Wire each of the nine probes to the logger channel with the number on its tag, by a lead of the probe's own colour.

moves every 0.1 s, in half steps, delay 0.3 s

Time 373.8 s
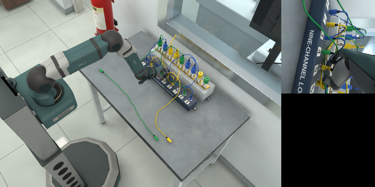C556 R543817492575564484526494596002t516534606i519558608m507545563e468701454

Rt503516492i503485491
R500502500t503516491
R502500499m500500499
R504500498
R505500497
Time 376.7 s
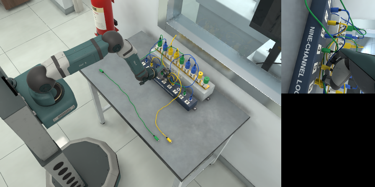C556 R545816492578561484525494597002t517534606i518558608m507545563e468702453

hold
R498502501
hold
Rt502506497
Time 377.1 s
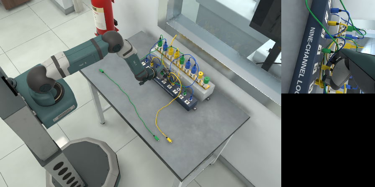C556 R545816492578561484525494597002t517534606i518558608m507545563e468702453

hold
R500500500
R502498499t502508497i502492496
R512498503t501507497i501493496
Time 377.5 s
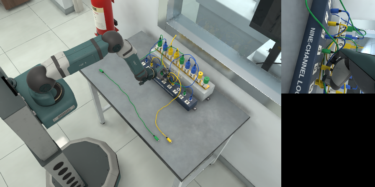C556 R544816492578561484525494597002t517534606i518558608m507545563e468702453

R523498507
R528500507
R525498506
R505498502
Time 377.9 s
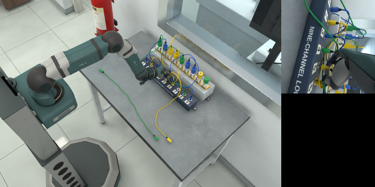C556 R546816492578561484525494597002t517534606i518557608m507545563e468702453

R483500497
R471500494500498500500
R470498493
R479500494
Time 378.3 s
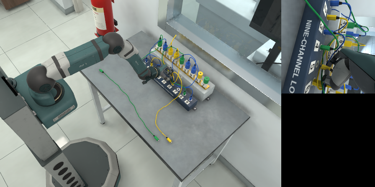C556 R549816493578561483525494597002t517534606i518557608m507545563e469704453

hold
R500500500
hold
hold
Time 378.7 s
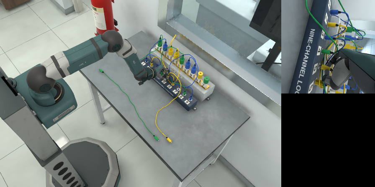C556 R543816492578561484524494597002t517534606i518557608m507545563e468701454

R497498499502504508500
R495498498506508517500
R494500496510512524500
R496502497510514529500
R504500498506512522500
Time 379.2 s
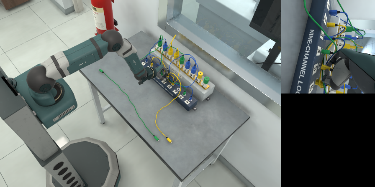C556 R543816492575564484526494596002t517534606i518557608m507545563e468701454

R511500499
R513502500501502502500
R515502499500502500500
R514500497
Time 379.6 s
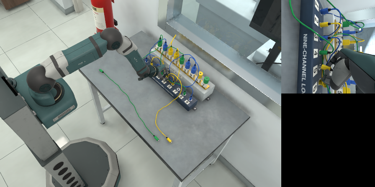C556 R543816491563576482535493593002t517534606i518557608m507545563e468697453

R514498497
hold
R504500500
hold
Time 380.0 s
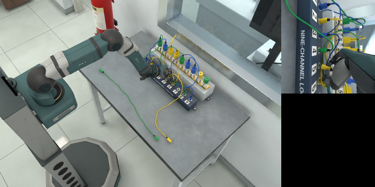C556 R546816491562576481536493593002t517534606i518557608m507545563e468698452

hold
R493500499500502504500
R486502498501504511500
R481502498505508515500
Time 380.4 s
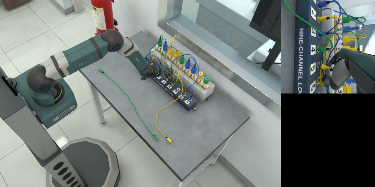C556 R546816491562576481537494593002t517534606i518557608m507545563e469699452

R483502497508512521500
R490502498510516520500
R496502497509514518500
R504500498505510511500
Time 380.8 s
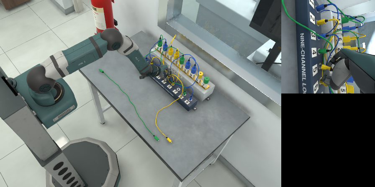C556 R543817490555581480541494591002t517534606i518557608m507545563e468697452

R511500499
R514500497
R517500498
R517500498500502500500
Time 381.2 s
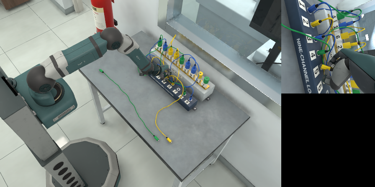C556 R543817490545587480549495587002t517534606i518557608m507545563e468696451

R514502497
hold
R504500498
hold
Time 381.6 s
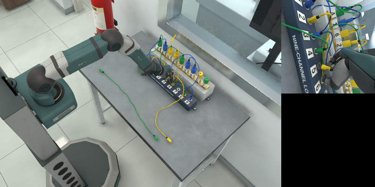C556 R546818490544587479550495587002t517534606i518557608m507545563e469697451

hold
R498502501
hold
R496504502
R496506502
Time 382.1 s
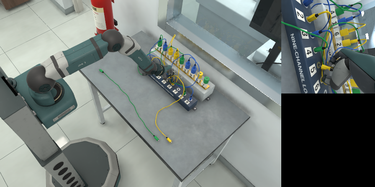C556 R547818490544587479550495586002t517534606i518557608m507545563e469698450

R498508501
R500508500t501508497
Rt502509496i502491495
Rt502511495i502490494
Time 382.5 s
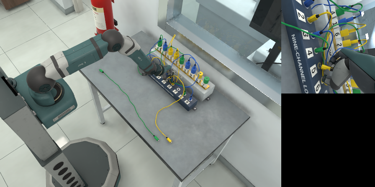C556 R546818490544587480550495587002t517534606i518557608m507545563e469698451

Rt502513494i502488493
Rt503514493i503487493
Rt503516492i503486492
R500502500501500497500
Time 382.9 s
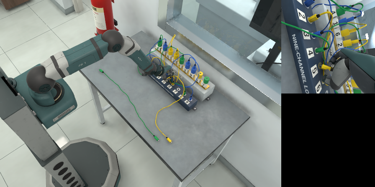C556 R546819490544587480550495586002t517534606i518557608m507545563e469699451

R500502500501498493500
R498502501497492486500
R498502501493486481500
R496502502489482477500
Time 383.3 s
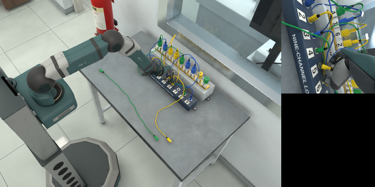C556 R546819490545587480550494586002t516534606i518557607m507545563e469699451

R495504503489482477500
R496504502492488484500
hold
hold
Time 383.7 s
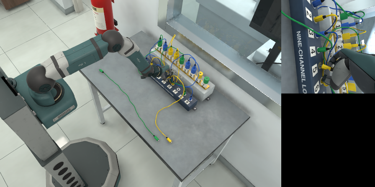C556 R546818490557580481541492591001t517535606i518557607m507545563e469699452

R498502501496496495500
R499498503493492490500
R496498502491488482500
R496498502491488478500
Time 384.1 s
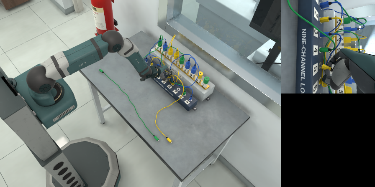C556 R546818491564575481536492593001t517535606i518557607m507545563e469700452

R498500501495492485500t503514492
hold
Rt502513494i502488494
Rt502514493i503487493
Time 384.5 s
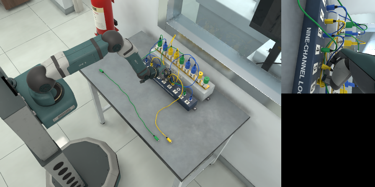C556 R545817491573566482529494596001t517535606i518557607m507545563e468701453

hold
R502502499
R504502500
hold
